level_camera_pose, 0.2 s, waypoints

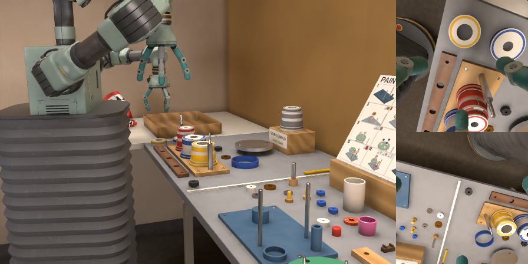R -105 103 1245, 0 100 0, -4 0 100, 142, tips 0 -82 147, 71 41 147, -71 41 147. L -177 290 1888, 0 100 0, 42 0 91, 87, tips 0 52 146, 45 -26 146, -45 -26 146. Base. Camera 473, 0 21 98, 100 2 0
R474526561500600500496500600142t500500500i500500500m500500500 L456572722500600500542500591087t500500500i500500500m500500500 B500500500

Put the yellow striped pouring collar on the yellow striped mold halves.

L452588729500600500532500595087
